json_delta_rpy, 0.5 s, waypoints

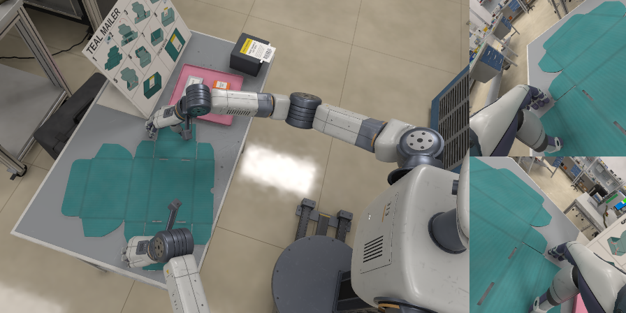R 743 -197 14, -2 -1 -100, 98 22 -2, 96, tips 15 -12 123, 21 106 124, 4 107 124, -13 107 122, -28 104 102. L 647 166 18, -9 -2 -100, -97 -22 9, 73, tips 15 -3 125, 21 -91 125, 4 -91 125, -12 -91 122, -28 -93 108. Base. Camera 435 288 994, 7 -44 -89, -95 -30 7

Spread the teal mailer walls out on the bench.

{"right": {"position": {"x": -12.1, "y": -3.6, "z": -2.6}, "rotation": {"roll": -0.4, "pitch": 1.7, "yaw": -0.3}, "thumb": {"thumb_x": -0.1, "thumb_y": 0.0, "thumb_z": 0.0}, "middle": {"middle_x": 1.1, "middle_y": -1.1, "middle_z": 2.1}, "ring": {"ring_x": 0.0, "ring_y": -0.1, "ring_z": 0.0}}, "left": {"position": {"x": -6.4, "y": -1.0, "z": -5.1}, "rotation": {"roll": -0.1, "pitch": 1.5, "yaw": -0.1}, "grip": 0.75, "thumb": {"thumb_x": 0.2, "thumb_y": -0.5, "thumb_z": -0.1}, "index": {"index_x": 0.2, "index_y": 0.8, "index_z": 0.1}, "middle": {"middle_x": 0.0, "middle_y": 1.5, "middle_z": 1.0}, "ring": {"ring_x": 0.0, "ring_y": 0.2, "ring_z": 0.0}, "little": {"little_x": 0.0, "little_y": 0.0, "little_z": 0.2}}}
